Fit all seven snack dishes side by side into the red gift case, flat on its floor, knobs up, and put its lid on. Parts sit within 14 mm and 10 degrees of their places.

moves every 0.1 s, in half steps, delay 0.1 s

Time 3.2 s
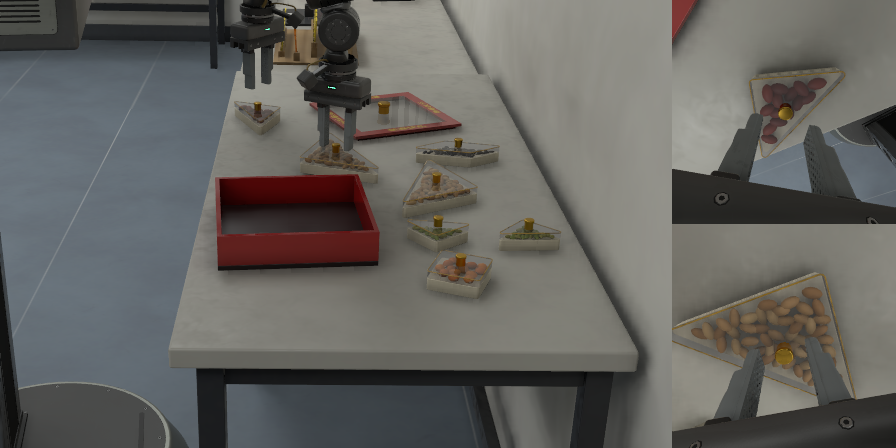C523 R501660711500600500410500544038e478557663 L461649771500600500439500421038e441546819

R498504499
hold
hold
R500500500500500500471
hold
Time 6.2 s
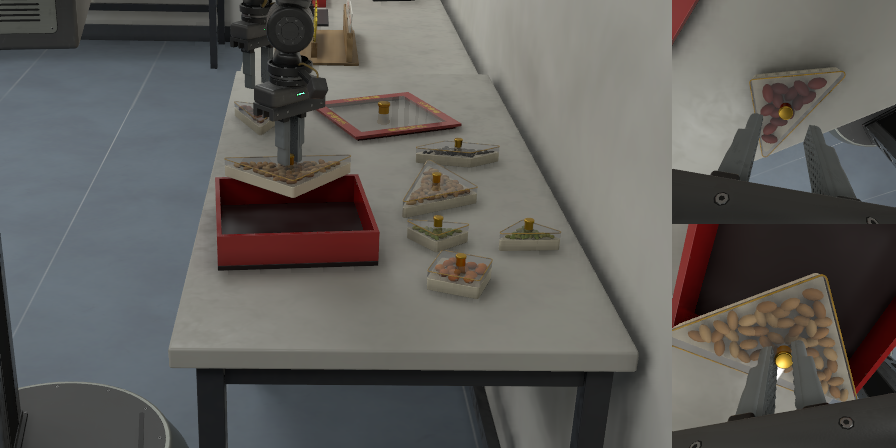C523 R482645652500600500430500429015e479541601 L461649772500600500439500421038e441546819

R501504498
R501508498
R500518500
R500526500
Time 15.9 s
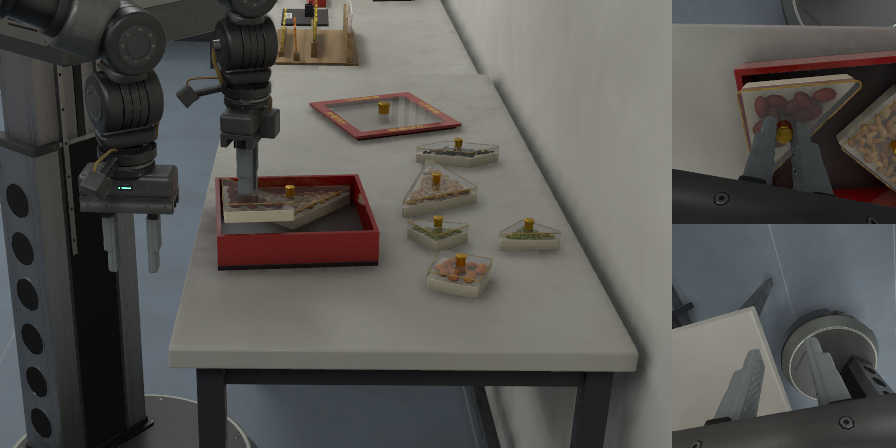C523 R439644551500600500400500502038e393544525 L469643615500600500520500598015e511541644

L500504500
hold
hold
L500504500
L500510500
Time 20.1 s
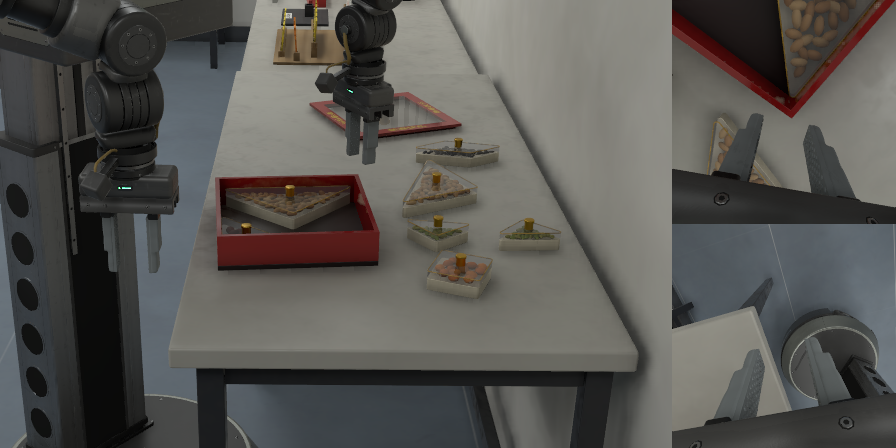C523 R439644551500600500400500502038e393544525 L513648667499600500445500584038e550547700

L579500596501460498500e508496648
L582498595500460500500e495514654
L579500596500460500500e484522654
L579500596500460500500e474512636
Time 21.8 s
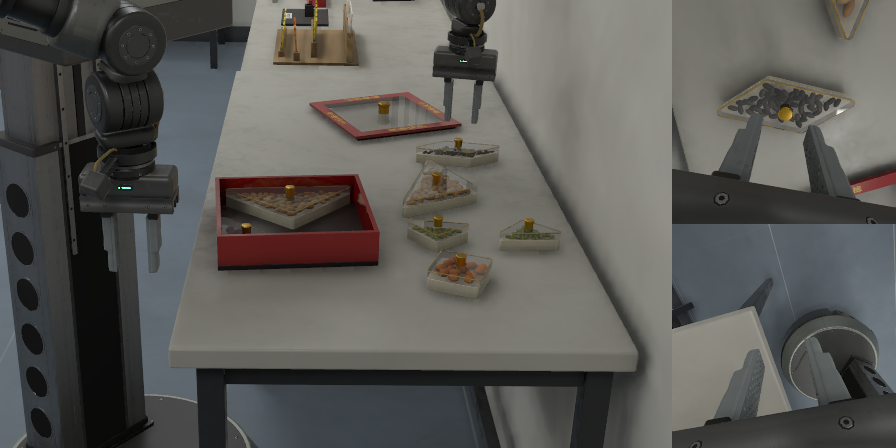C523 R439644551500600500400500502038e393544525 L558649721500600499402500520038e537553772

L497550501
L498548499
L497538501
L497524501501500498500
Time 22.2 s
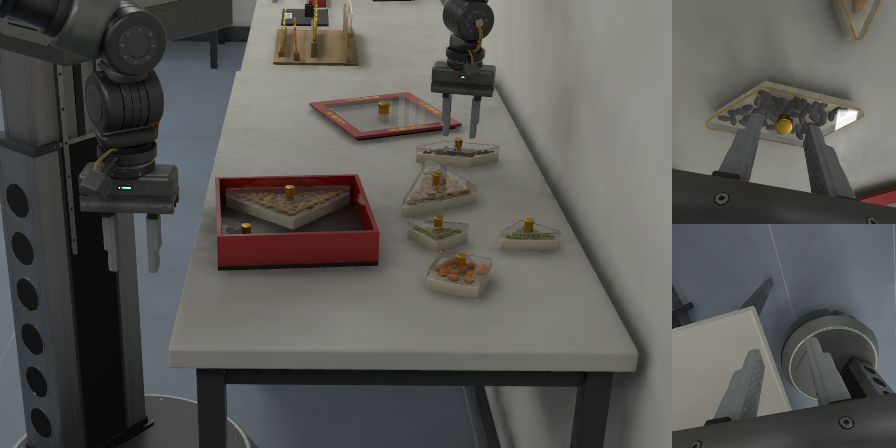C523 R439644551500600500400500502038e393544525 L557657721500600500402500520038e539556770

L500510500
hold
L500500500
hold
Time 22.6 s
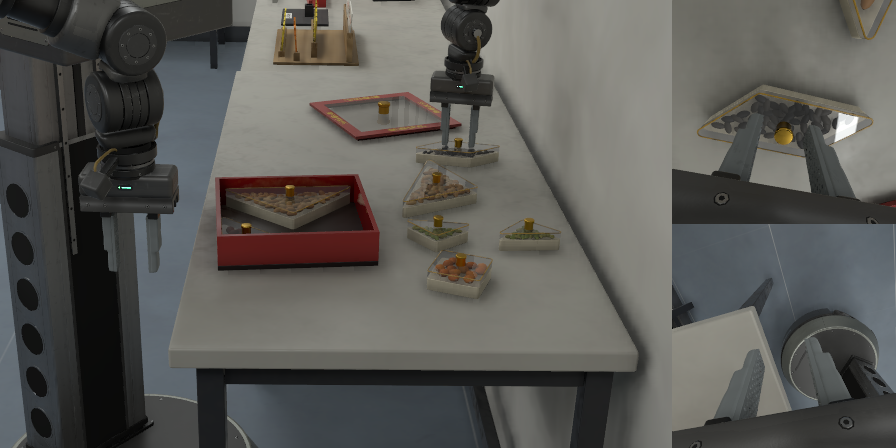C523 R439644551500600500400500502038e393544525 L557660721500600500402500520038e539557769

hold
L500500500500500500471
hold
hold
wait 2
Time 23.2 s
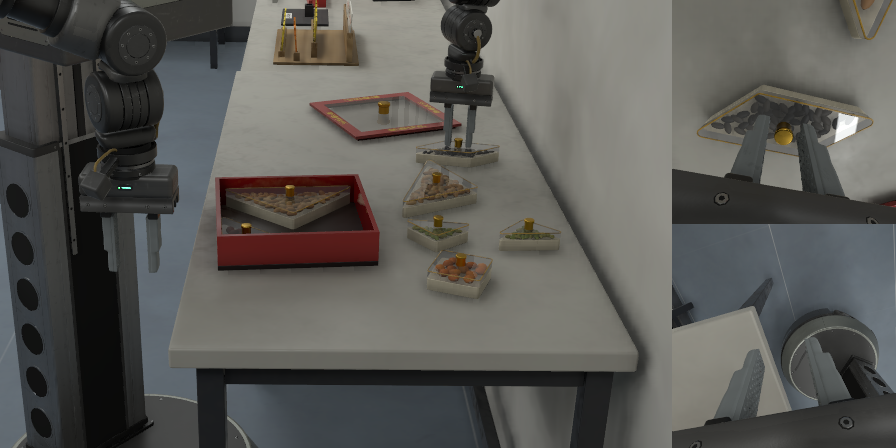C523 R439644551500600500400500502038e393544525 L557661721500600500402500520020e539557769

hold
L500490500
L500472500
L498446499
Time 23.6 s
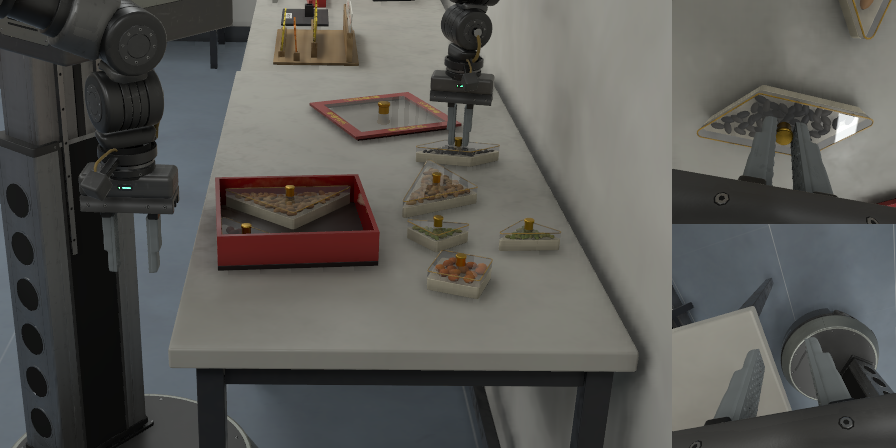C523 R439644551500600500400500502038e393544525 L557659721500600500402500520015e539557769

L496424498
L490418487500492500500
L481430468502484501500
L463454443502470501500
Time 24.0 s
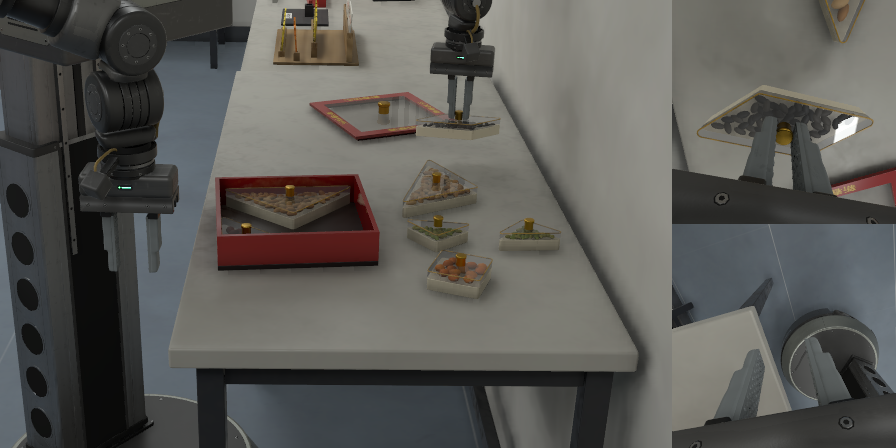C523 R439644551500600500400500502038e393544525 L556645720501600500401501517015e537553772

L446478417500458500500
L430494402499450502500
L421498393499444502500e546488396
L418500395500442500500e545486382
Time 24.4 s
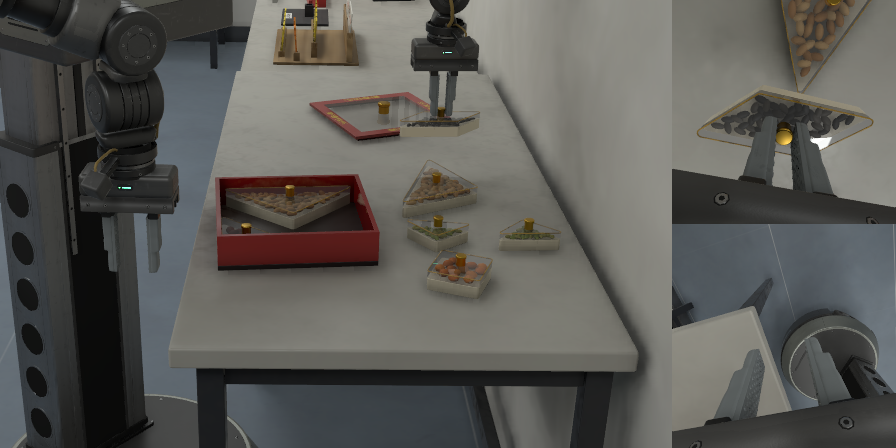C523 R439644551500600500400500502038e393544525 L545641703500600500401500488015e543550762

L415500397500442500500e537490368
L413500401500444500500e530498365
L410498404500442500500e521498357
L405498406499442502500e508496350
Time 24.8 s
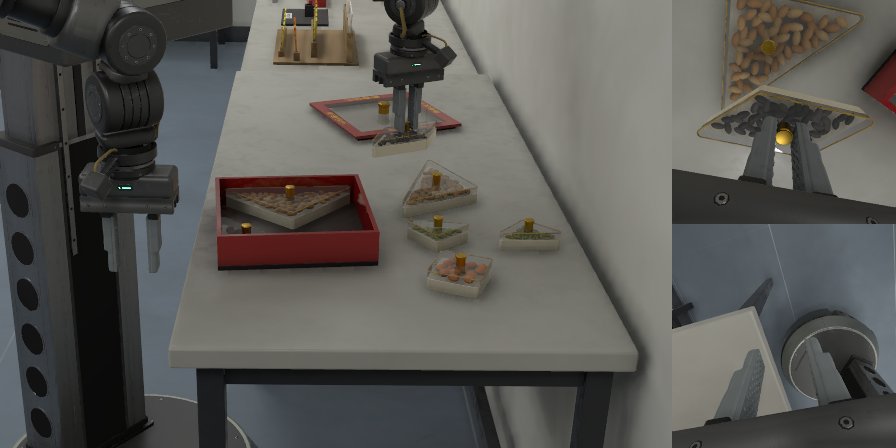C523 R439644551500600500400500502038e393544525 L528641683500600500413501450015e551548736

L403498410497442501500e494482344
L398498412498442499500e477476330
L396498418500442500500e463482333
L392498421500442500500e450490338
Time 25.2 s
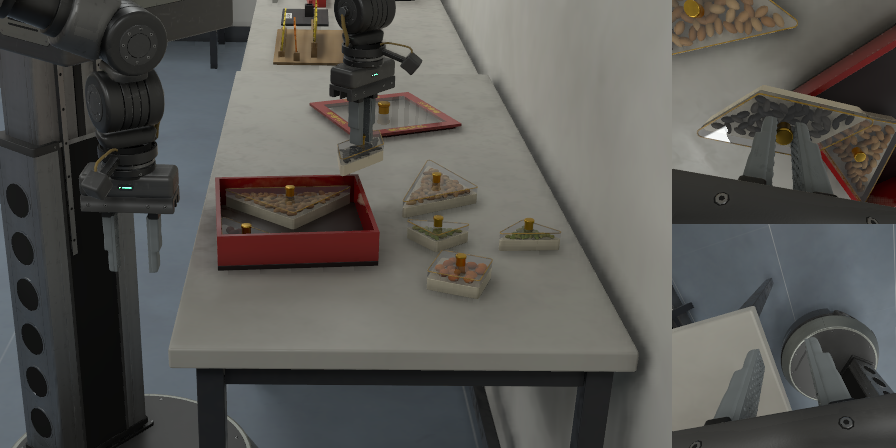C523 R439644551500600500400500502038e393544525 L508641665500600500439500421015e550546704

L393500425500442500500e439498349
L390500431500442500500e425502356
L385500433499442502500e416504368
L387506438499444502500
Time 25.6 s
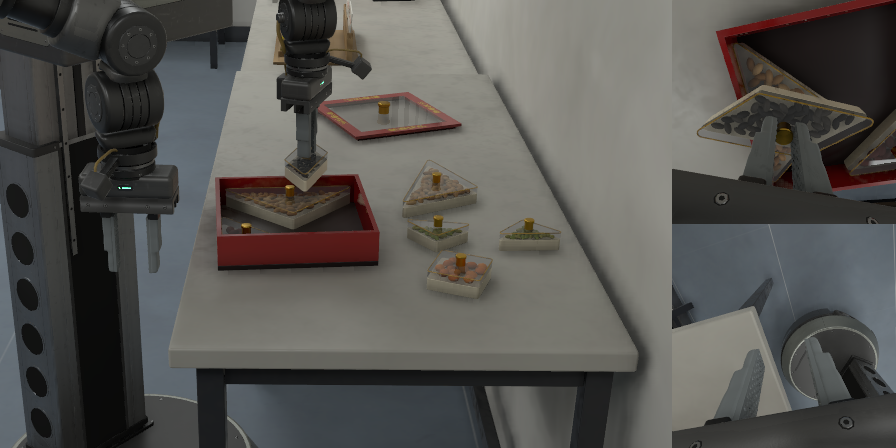C523 R439644551500600500400500502038e393544525 L486641650500600500475500403015e538545672

L391512444500448500500
L412516457500456500500
L438514472498470499500
L468510484497482501500
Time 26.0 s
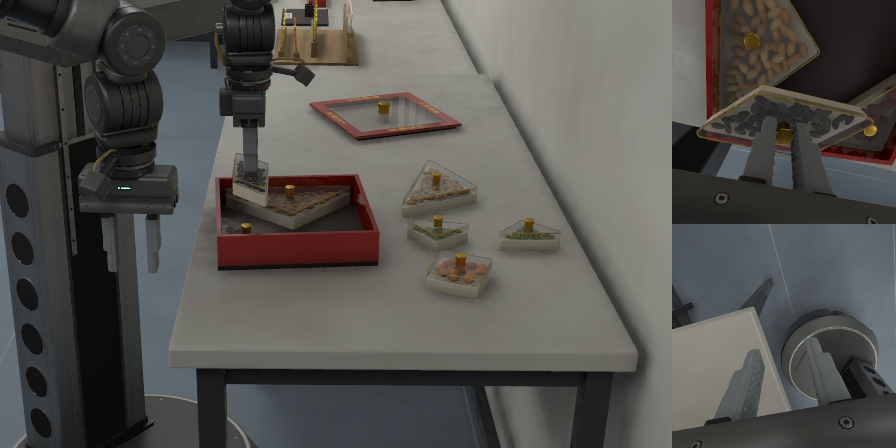C523 R438644551500600500400500502038e393544525 L466644639500600501507501400015e521548651

hold
hold
hold
hold
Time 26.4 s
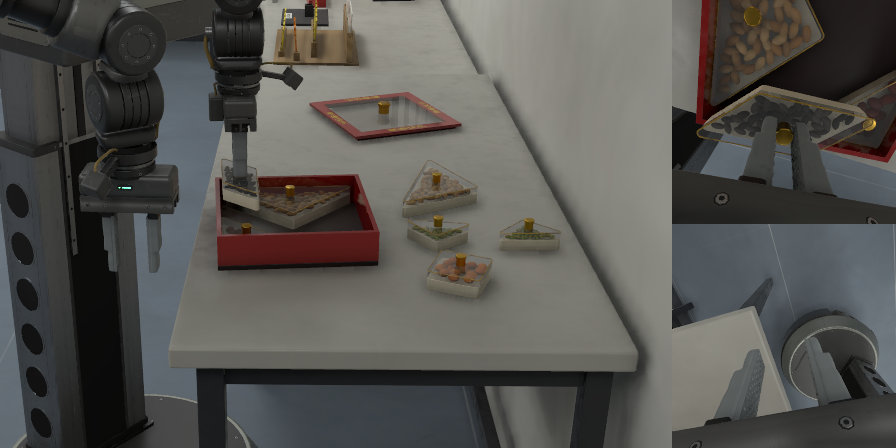C523 R439644551500600500400500502038e393544525 L464645638500600500513500401015e517550647

L497504501
L500510500
L500520500
L500528500
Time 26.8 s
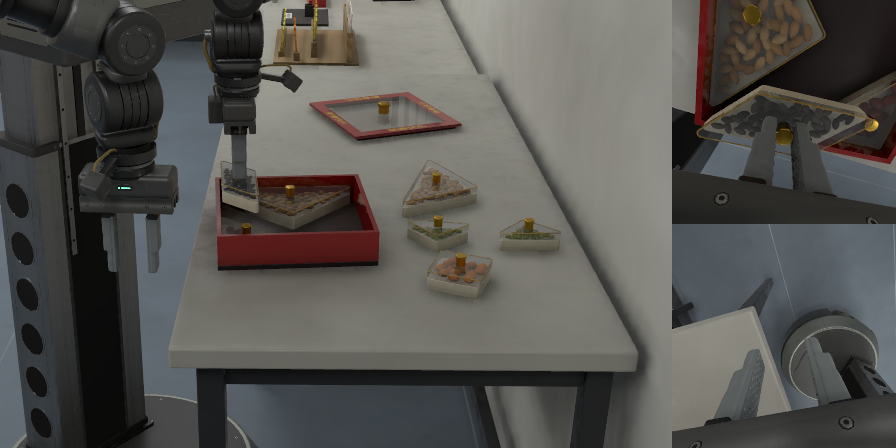C523 R439644551500600500400500502038e393544525 L463646638500600500513500401015e517550647

L500534500
L499536502
L497534501
L497532503
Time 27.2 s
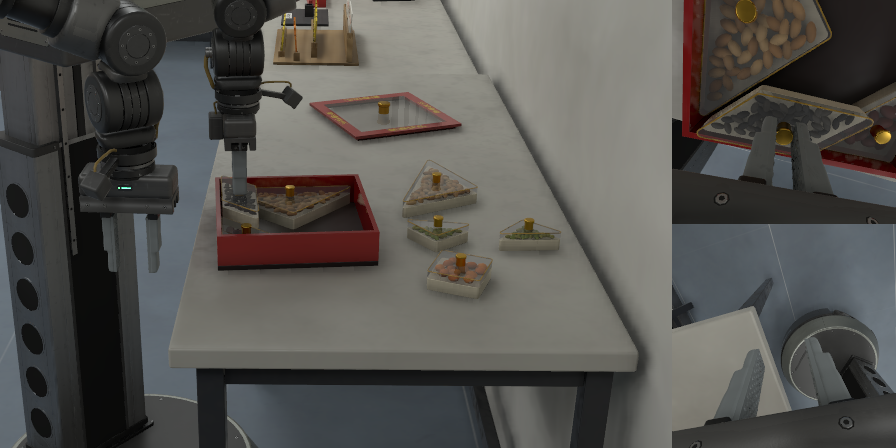C523 R439644551500600500400500502038e393544525 L463653638500600500513500401015e517557647

L497524503
L497518503
L497512501
L498508499
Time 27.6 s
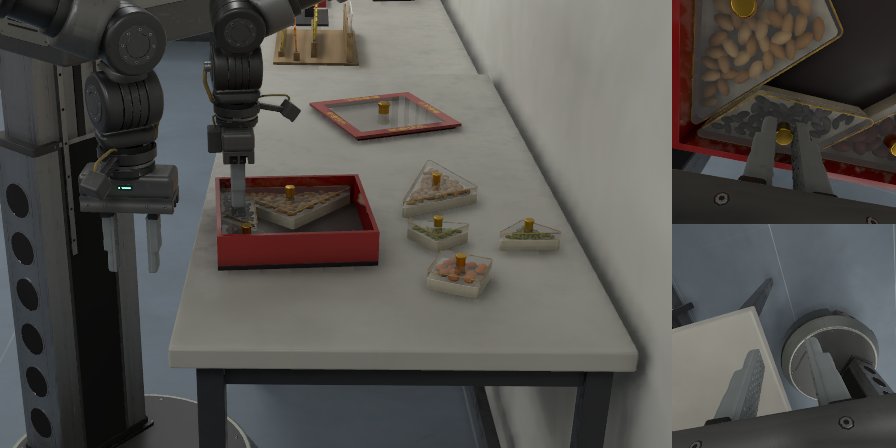C523 R439644551500600500400500502038e393544525 L463658639500600500513500401015e517562647

hold
hold
L500500500
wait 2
L500500500500500500523
hold
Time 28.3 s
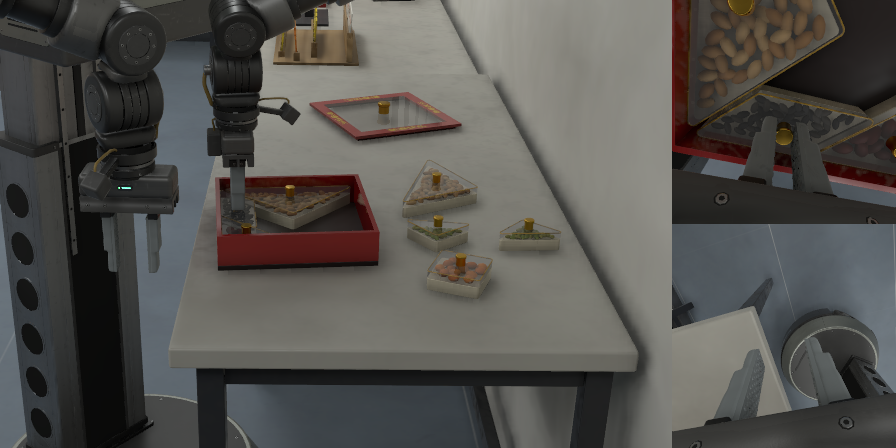C523 R439644551500600500400500502038e393544525 L462659638500600500513500401015e516563647

hold
hold
hold
hold
L499490502
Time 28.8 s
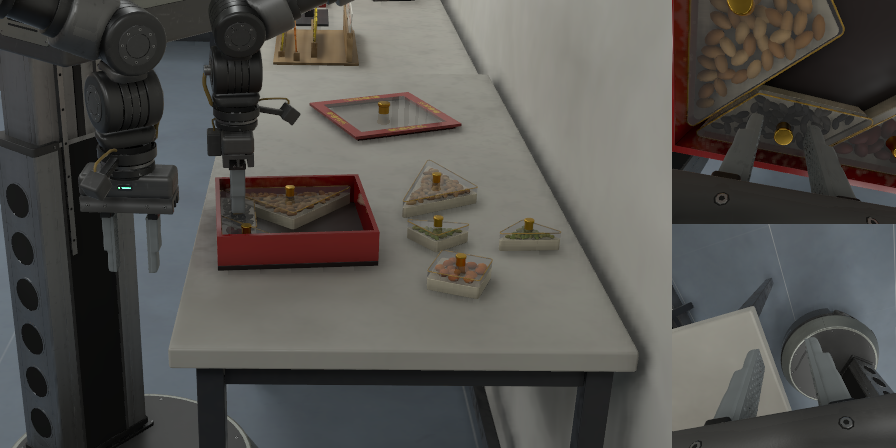C523 R439644551500600500400500502038e393544525 L462659638500600500513500401038e516563647

L499472502e495470496
L507454503500498500500e504450502
L518444508500494500500
L540452519500484500500
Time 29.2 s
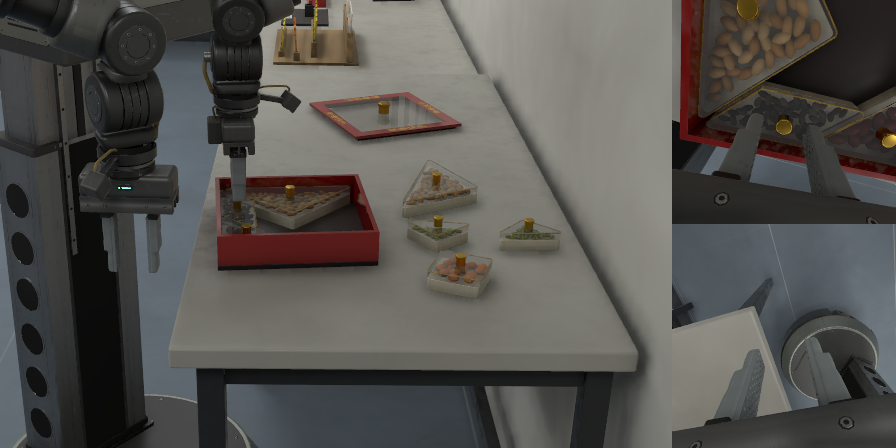C523 R439644551500600500400500502038e393544525 L463652639500600500513500401038e516558646

L567474532500474500500
L591492542502466501500
L607500549502460501500
L610500552500458500500
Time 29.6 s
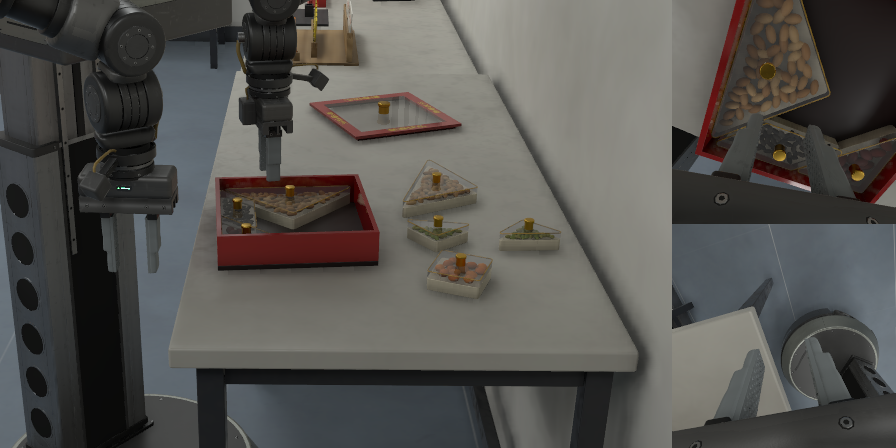C523 R439644551500600500400500502038e393544525 L477647645500600500532500405038e527551657

L610500552500458500500
L612500553501458498500
L613500551501456498500e558486630
L613500551500456500500e544486629
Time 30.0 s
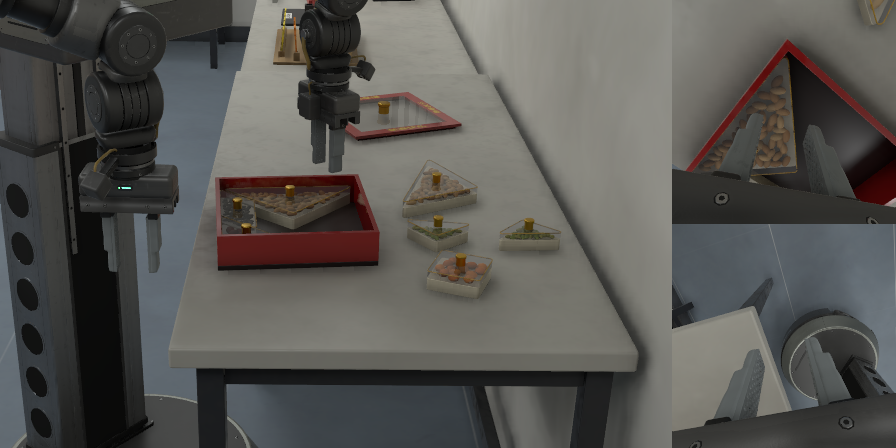C523 R439644551500600500400500502038e393544525 L500647656500600500558500418038e544550681

L613500551500458500500
L612498553500458500500
L610500552501458498500
L608502552501458498500
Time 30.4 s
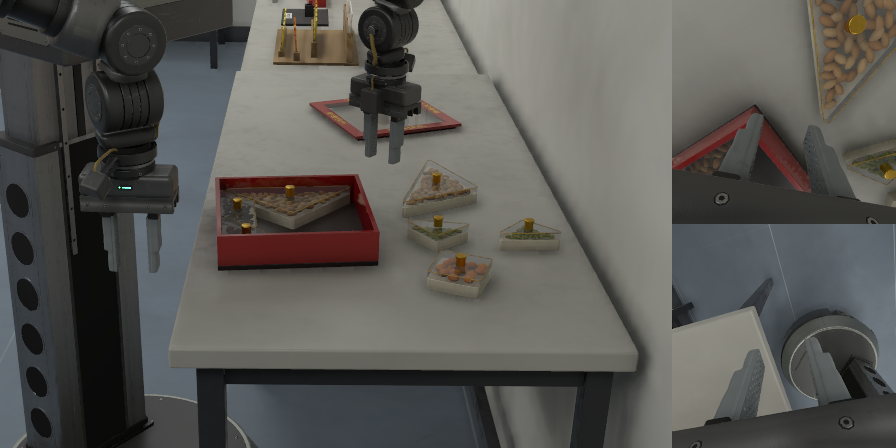C523 R439644551500600500400500502038e393544525 L522647666499600500579500439038e551548707

L602504547501462498500
L583506539500468500500e499500565
L558506526500478500500e498496536
L531504513501488498500e499500517
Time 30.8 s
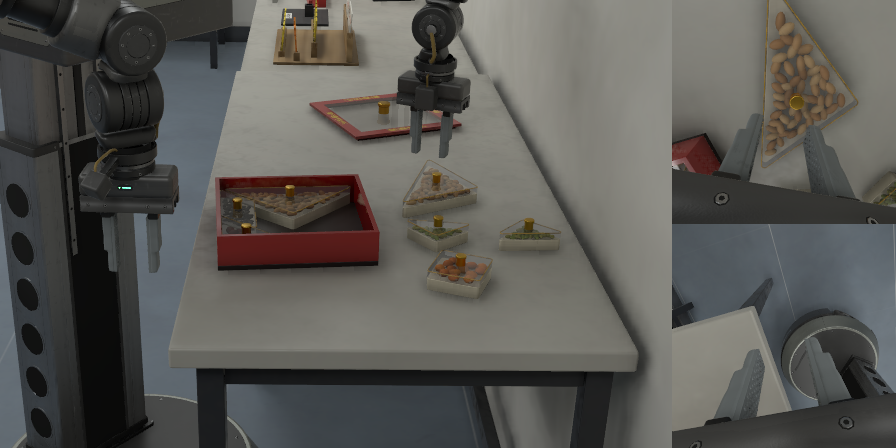C523 R439644551500600500400500502038e393544525 L541648675499600500592501461038e552549725

L514500504501494498500e501500509
hold
hold
hold
L498520499
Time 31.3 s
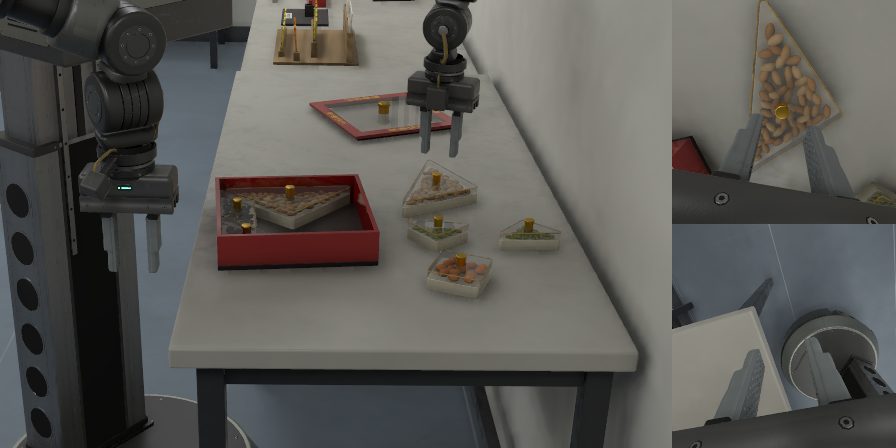C523 R439644551500600500400500502038e393544525 L544649676500600500593500464038e552549728

L496538500
L496550500
L497550501
L500540500
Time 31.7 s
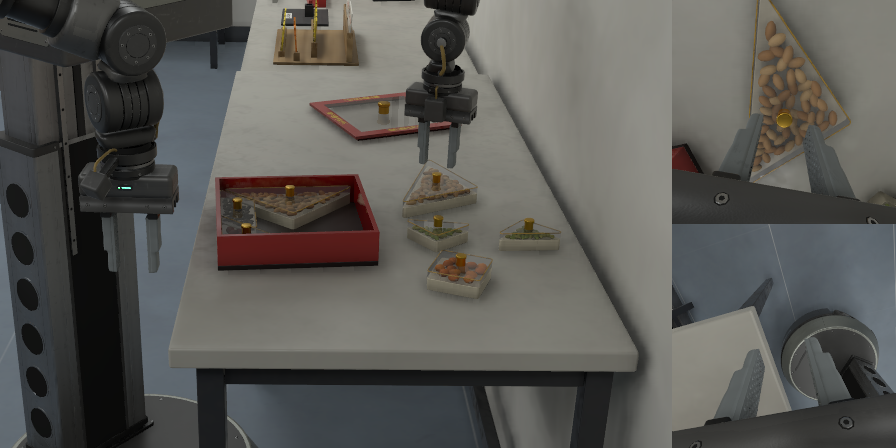C523 R439644551500600500400500502038e393544525 L543655676500600501593500464038e552553726

L499524502
L500510500
hold
hold
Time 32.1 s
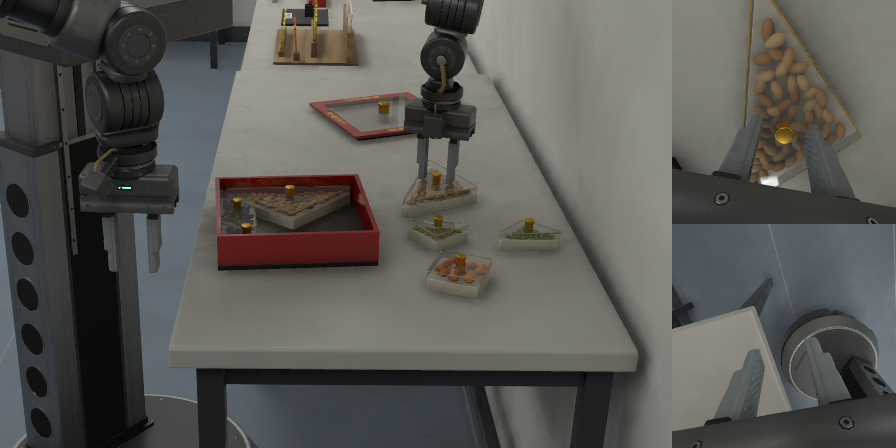C523 R439644551500600500400500502038e393544525 L543661676500600500593500464038e552557725

hold
L500500500500500500471
hold
hold
hold
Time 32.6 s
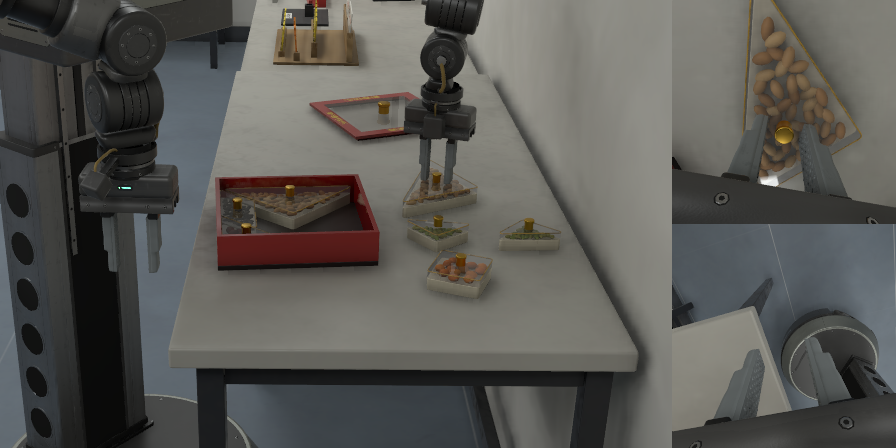C523 R439644551500600500400500502038e393544525 L543661676500600500593500464022e552557725

hold
hold
L499490502
L499472502
L500446500e499460508
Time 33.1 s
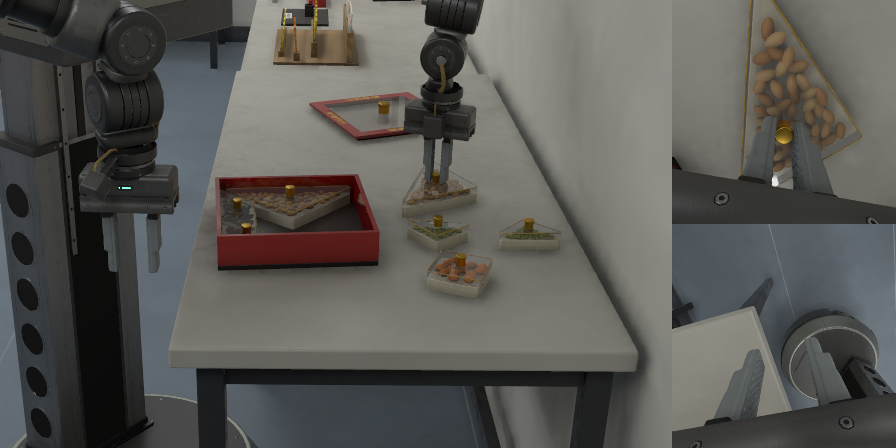C523 R439644551500600500400500502038e393544525 L543660676500600501593500464015e552557725

L499422497500502500500e498442510
L494416493500510500500
L486426488500524500500
L477452477500542500500
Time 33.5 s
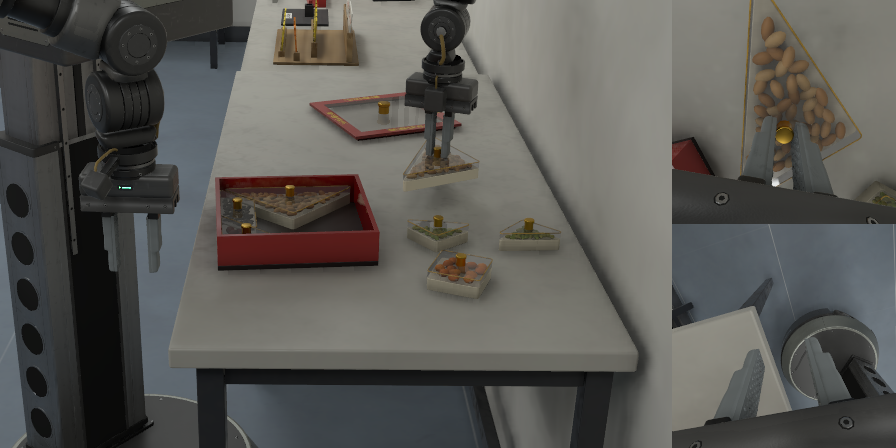C523 R439644551500600500400500502038e393544525 L543647676500600500592500462015e552547727

L468476467500562500500
L462494460500574500500
L459500459500580500500e498492443
L457500458500580500500e497490440
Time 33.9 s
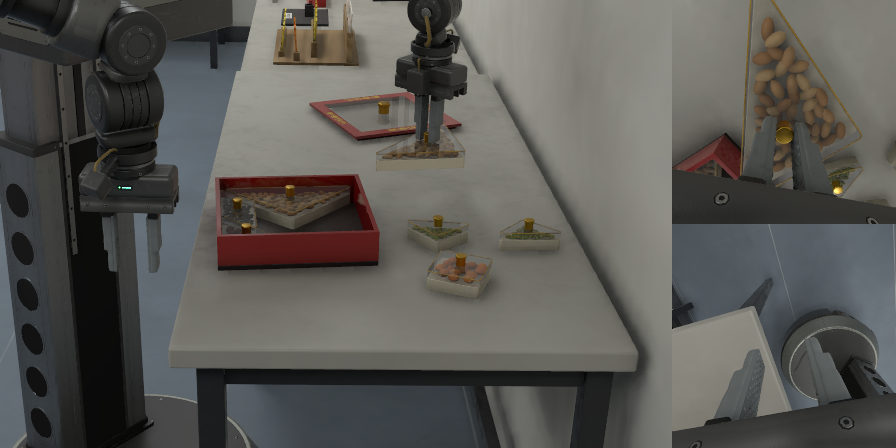C523 R439644551500600500400500502038e393544525 L537641670500600500571500430015e552543721

L457498458499582502500e494492441
L457498458499582502500e492494440
L457498458500582500500
L455498457500582500500
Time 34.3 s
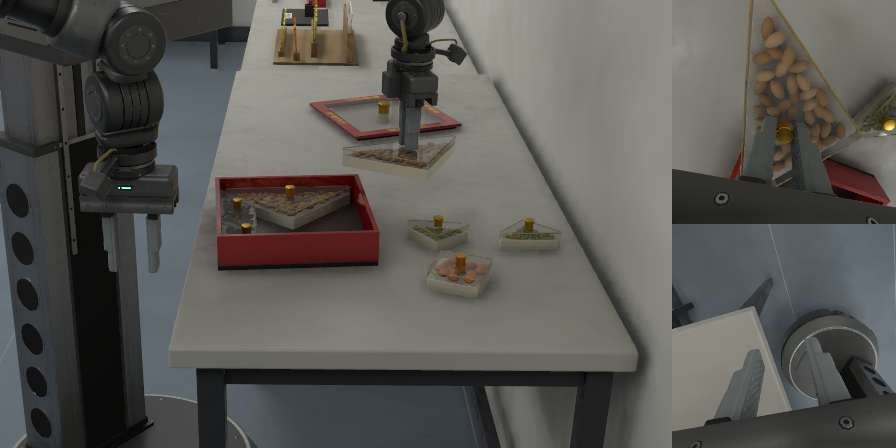C523 R439644551500600500400500502038e393544525 L529641661500600500522500403015e551542709

L455498457500582500500
L455498457499582502500
L457498458497582501500e480492440
L457500458500582500500
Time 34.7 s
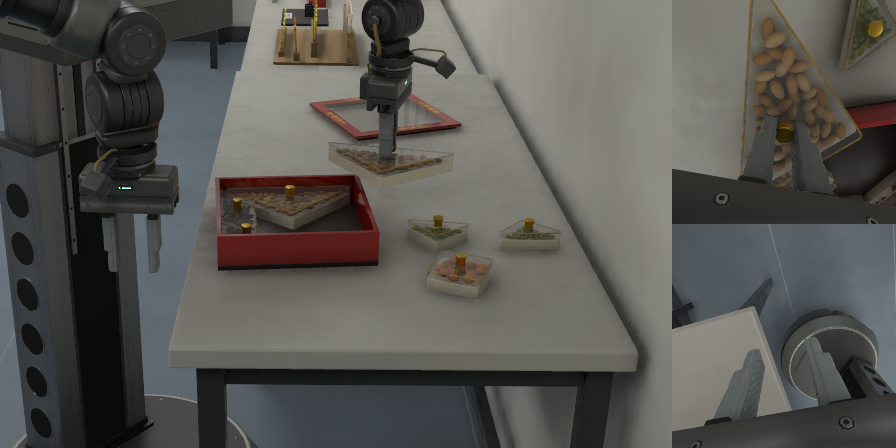C523 R439644551500600500400500502038e393544525 L520641653500600500466500406015e548541697

L459498459500582500500
L458498456500582500500
L457500458500582500500
L458506461500580500500
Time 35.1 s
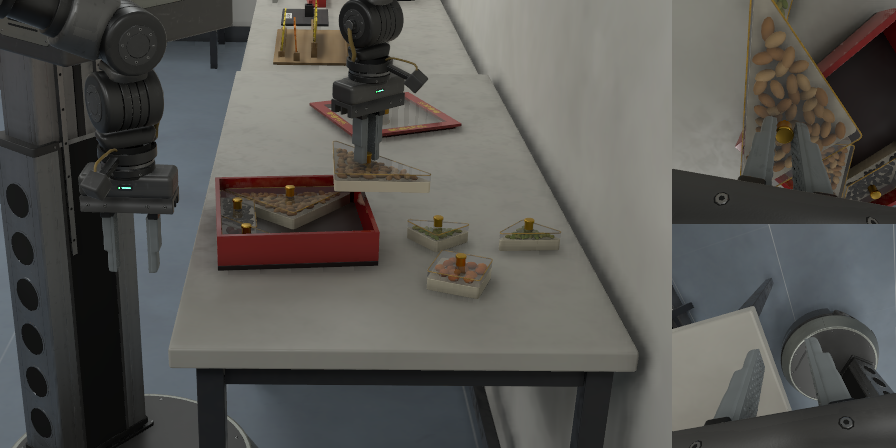C523 R439644551500600500400500502038e393544525 L511641644500600500420500440015e544540685

L460514462499574502500e471504445
L467518469499562502500
L479514478498542499500
L488508488498524499500
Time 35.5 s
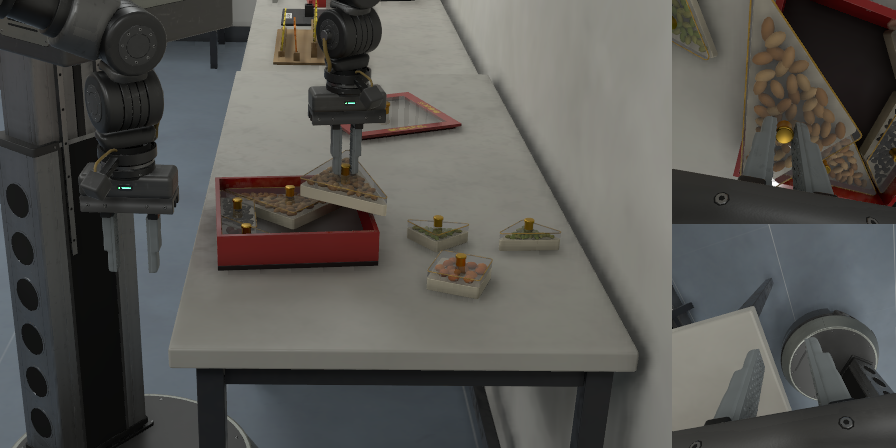C523 R439644551500600500400500502038e393544525 L503644637500600501401500486015e538541674

hold
hold
hold
L500504500
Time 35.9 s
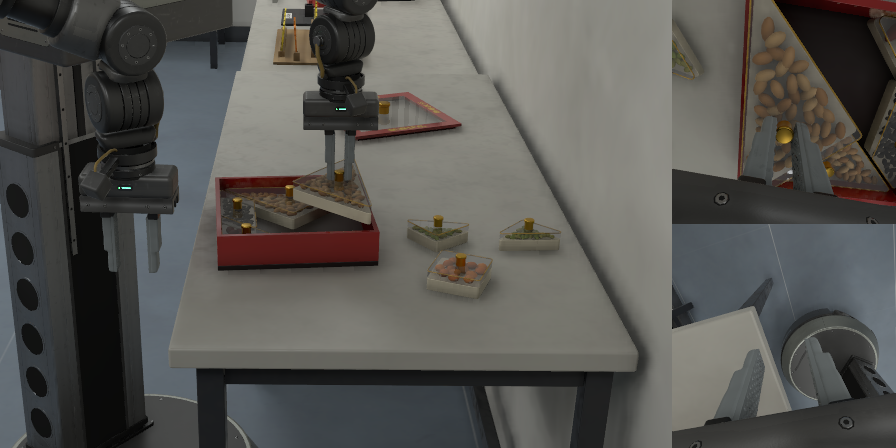C523 R439644551500600500400500502038e393544525 L502645635500600500400500497015e537542672

L502510501
L502520501
L502526501
L499532502
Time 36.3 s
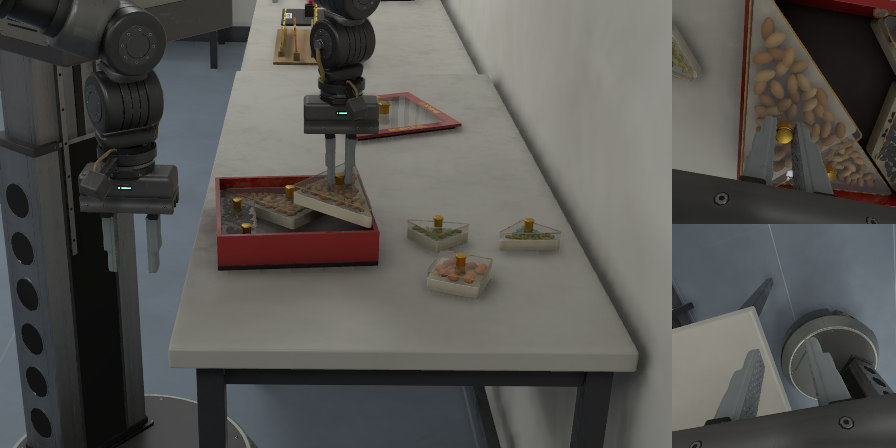C523 R439644551500600500400500502038e393544525 L502647635500600500400500497015e538543671

L499534502
L500534504
L501532507
L502524510
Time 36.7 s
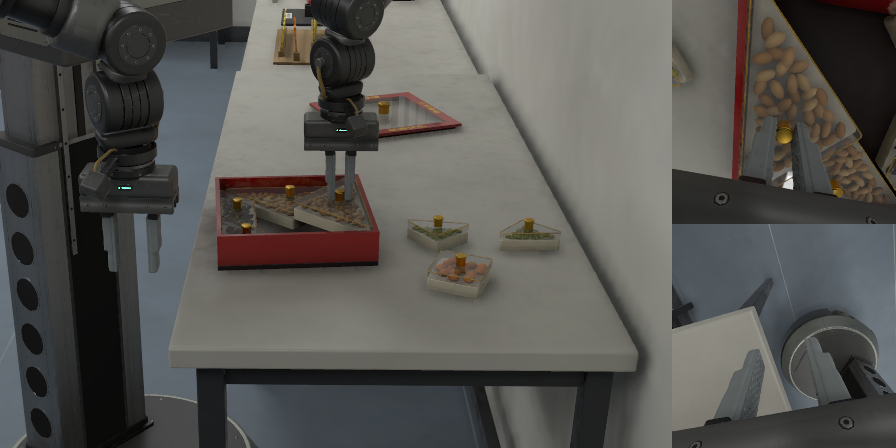C523 R439644551500600500400500502038e393544525 L502654635500600500400500497015e538549671

L502518510
L502510505
L499506502
L500502500
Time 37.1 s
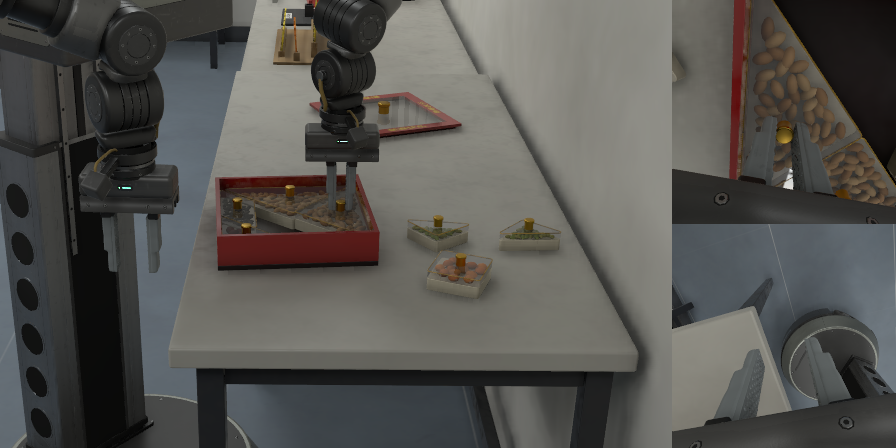C523 R439644551500600500400500502038e393544525 L503658637500600500400500497015e538553671

hold
hold
hold
L500500500502502501523
hold
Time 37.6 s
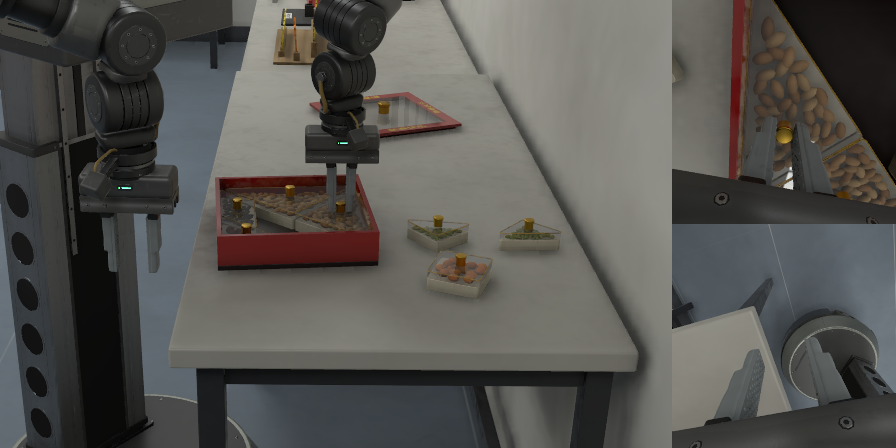C523 R439644551500600500400500502038e393544525 L503659637500600500400500497015e538553671

L500500500500500500500
hold
hold
hold
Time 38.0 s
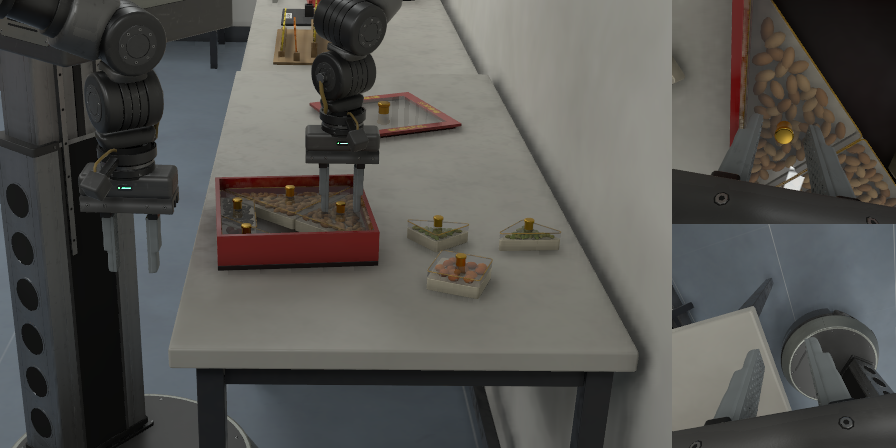C523 R439644551500600500400500502038e393544525 L503659637500600500400500497038e538553671

L499490502
L500472500
L507454499
L516444498
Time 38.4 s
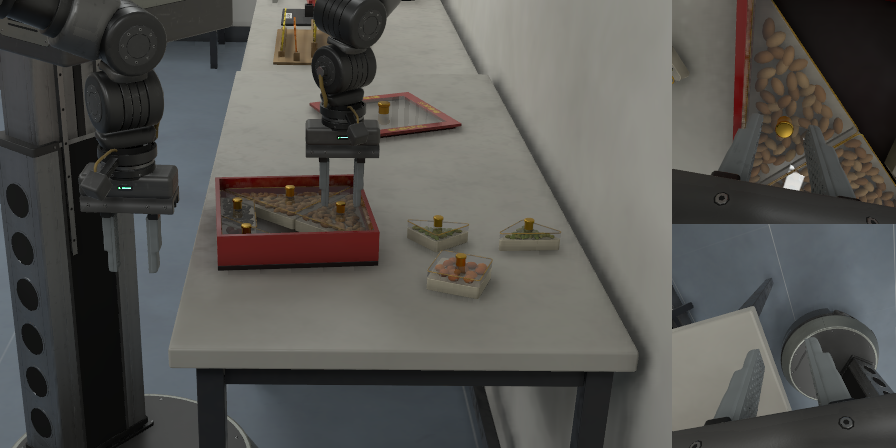C523 R439644551500600500400500502038e393544525 L503655637500600500400500497038e538552672

L539452495e508452523
L568472492
L595492490
L609500489
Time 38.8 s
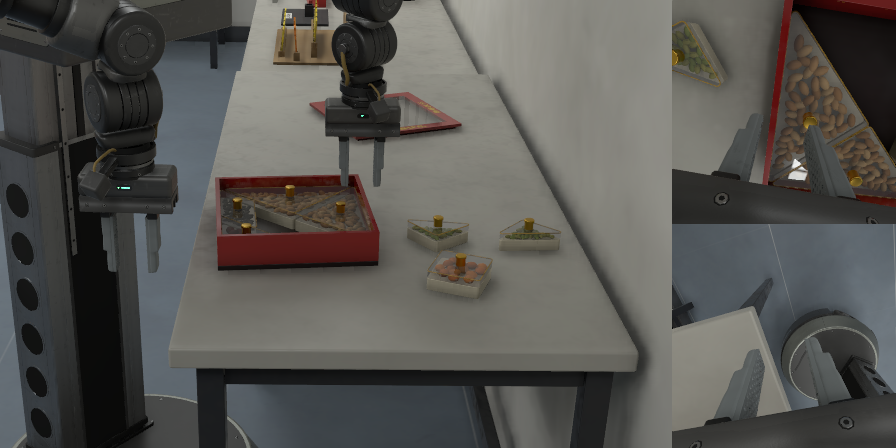C523 R438644551500600500400500502038e393544525 L512647636500600500400500497038e540543676

L616500487
L616500486
L615500485
L614500487
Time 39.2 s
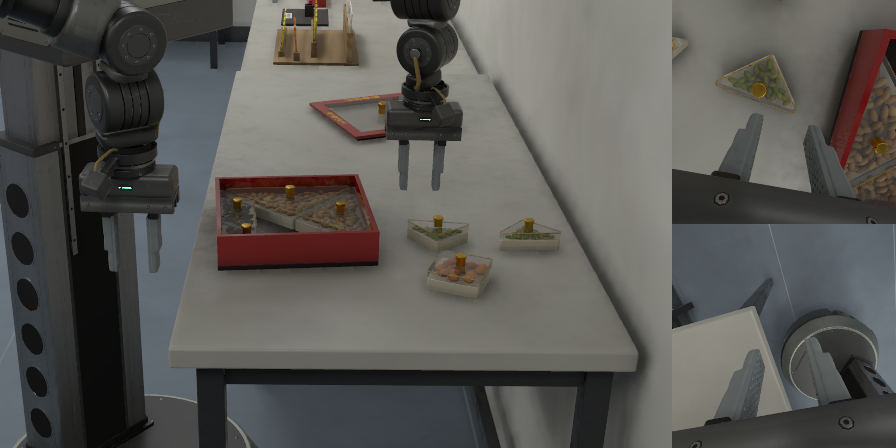C523 R439644551500600500400500502038e393544525 L535647633500600500400500497038e544543683

L616500486e501516498
L615500485e498526488
L612502486e494534478
L605504487e488534467
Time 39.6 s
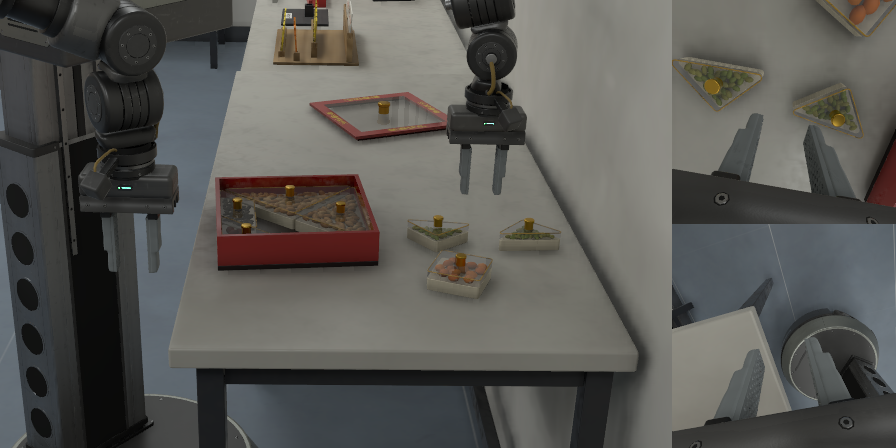C523 R439644551500600500400500502038e393544525 L558647630500600500400500497038e544547683

L586508490e485540463
L558506492e484538470
L533504494
hold
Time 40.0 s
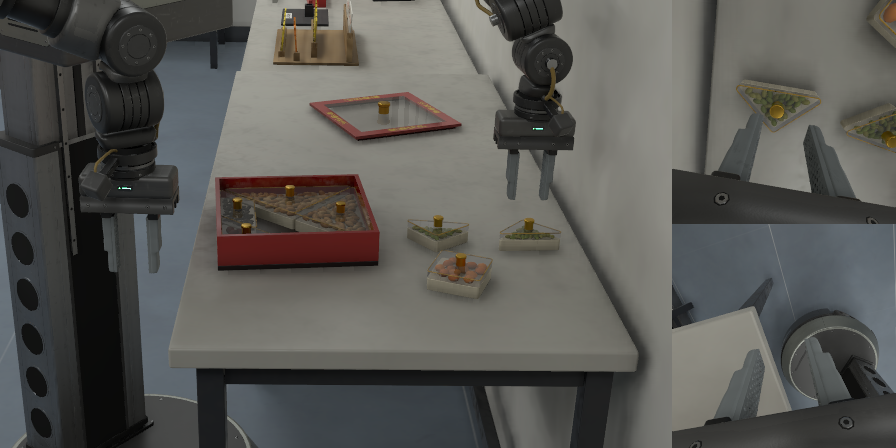C523 R439644551500600500400500502038e393544525 L574649628500600500400500497038e541554676

hold
hold
hold
L502518501
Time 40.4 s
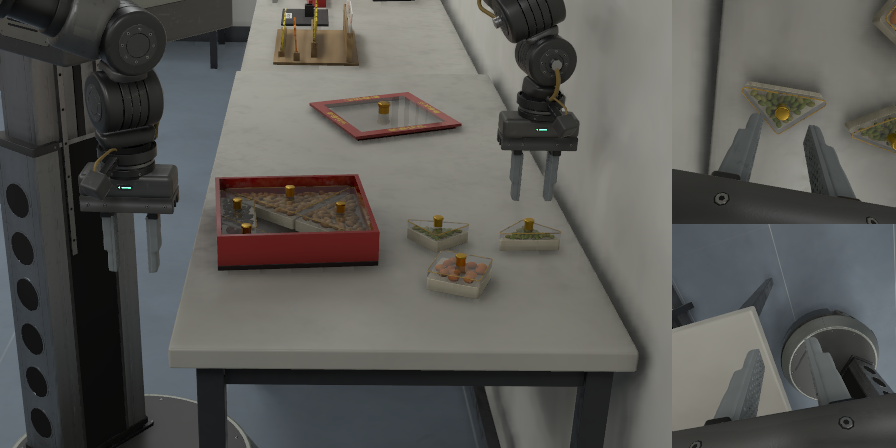C523 R439644551500600500400500502038e393544525 L575649628500600500400500497038e540555675

L501538503
L501552503
L501550503
L500538500
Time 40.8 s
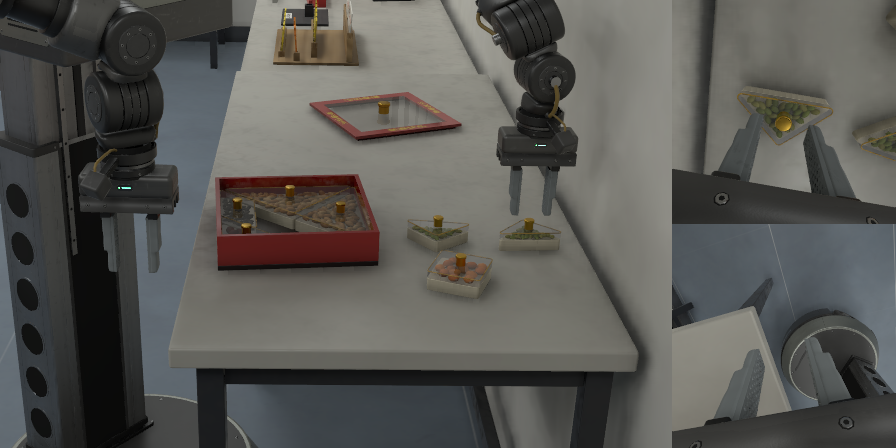C523 R439644551500600500400500502038e393544525 L575656629500600500400500497038e540560674

L500524500
hold
hold
L500500500
